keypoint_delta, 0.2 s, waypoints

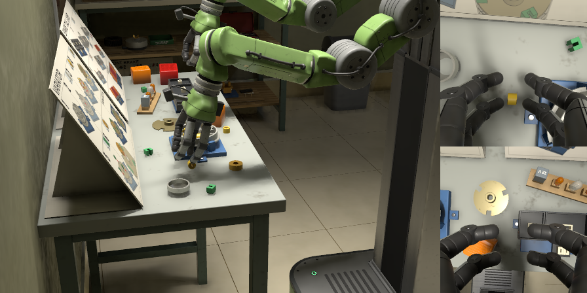R -79 463 1595, -33 94 -9, -26 0 97, 30, tips 18 -23 131, 18 23 131, -18 23 131, -18 -23 131. L -86 564 1250, -33 94 -6, -23 -2 97, 25, tips 18 20 146, 18 -21 147, -18 -20 146, -18 20 146. Base. Camera 605, 0 40 91, 100 1 0

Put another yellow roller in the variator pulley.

R500500500500501495498501504t500500500i500500500m500500500r500500500 L502512501501500495495499503t500500500i500500499m500500500r500500500 B500500500
